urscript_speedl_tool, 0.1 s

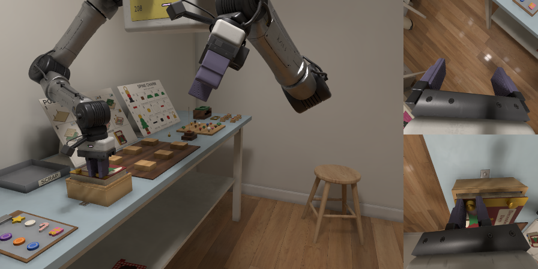R -308 343 851, -1 100 0, -96 -1 27, 23. L 3 59 547, -41 83 -38, -15 34 93, 94. Base. Camera 443, 0 26 97, 100 1 0

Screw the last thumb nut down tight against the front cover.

speedl(in_tool([-0.002, 0.010, 0.002, 0.00, 0.01, -2.11]), a=5) # right
rq_move(192) # right
speedl(in_tool([0.000, 0.000, 0.000, 0.00, 0.00, 0.00]), a=5) # left
rq_move(0) # left
set_base([0.000, 0.000, 0.00])
